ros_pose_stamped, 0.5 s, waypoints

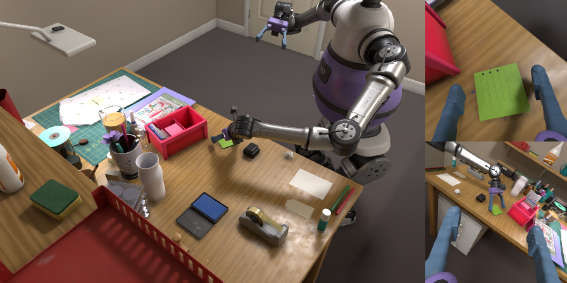R 386 -84 264, 42 86 -28, 91 -39 18, 100. L 610 221 28, 22 -65 -73, -95 -32 0, 100. Camera 717 1225 941, -3 -73 -68, -100 8 -4
right_pose: {position: {x: 0.3859, y: -0.0841, z: 0.2640}, orientation: {x: -0.637, y: -0.484, z: -0.536, w: 0.269}}
right_gripper: {position: 0.1000}
left_pose: {position: {x: 0.6101, y: 0.2213, z: 0.0282}, orientation: {x: 0.757, y: -0.541, z: 0.299, w: 0.213}}
left_gripper: {position: 0.1000}

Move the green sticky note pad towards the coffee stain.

right_pose: {position: {x: 0.3860, y: -0.0841, z: 0.2641}, orientation: {x: -0.637, y: -0.484, z: -0.536, w: 0.269}}
left_pose: {position: {x: 0.6102, y: 0.2215, z: 0.0134}, orientation: {x: 0.759, y: -0.538, z: 0.300, w: 0.212}}
